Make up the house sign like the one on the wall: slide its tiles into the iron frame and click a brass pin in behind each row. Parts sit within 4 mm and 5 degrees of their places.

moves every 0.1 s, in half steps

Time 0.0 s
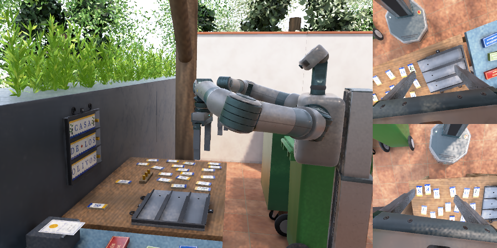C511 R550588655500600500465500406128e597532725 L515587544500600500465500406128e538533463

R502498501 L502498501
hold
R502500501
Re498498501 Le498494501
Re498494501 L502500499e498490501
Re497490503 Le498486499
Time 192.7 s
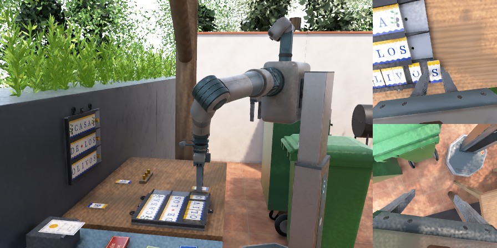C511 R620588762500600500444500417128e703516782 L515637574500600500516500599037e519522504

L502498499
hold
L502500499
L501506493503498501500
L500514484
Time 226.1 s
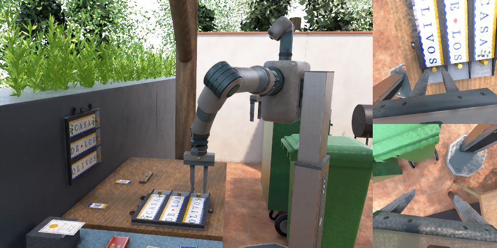C511 R620588762500600500444500417128e703516782 L513635560500600500401500515040e528511498

L486408546
L476428581
L467450611
L462462623
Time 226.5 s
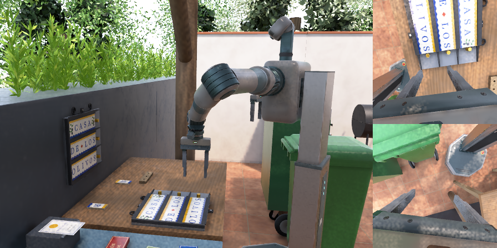C511 R620588762500600500444500417128e703516782 L509620575500600500401500516080e526513499

L462468626
L463468625
L467470618
L472472607
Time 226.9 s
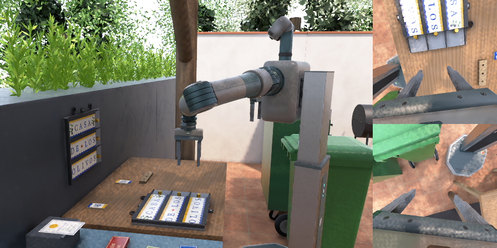C511 R620588762500600500444500417128e703516782 L502615596500600500401500516080e510526512

L477478583e441538571
L484484559
L490492533
L498496513
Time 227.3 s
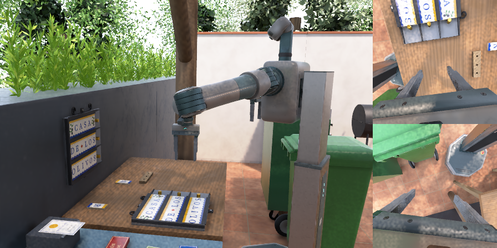C511 R620588763500600500444500417128e703516782 L499612606500600500401500516080e502532522

hold
hold
hold
hold
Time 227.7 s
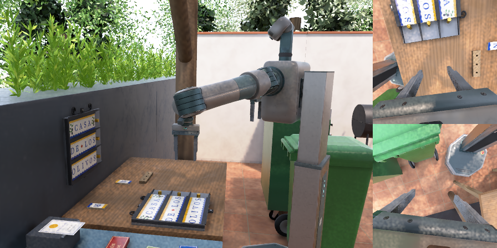C511 R620588762500600500444500417128e703516782 L499612607500600500401500516080e502532522

hold
hold
hold
hold
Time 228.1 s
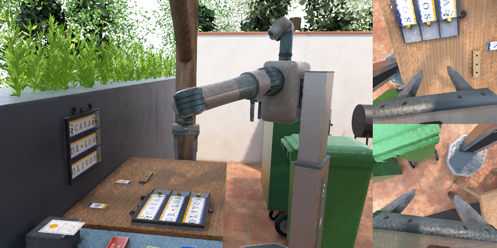C511 R620588762500600500444500417128e703516782 L499612607500600500401500516080e502532522

done
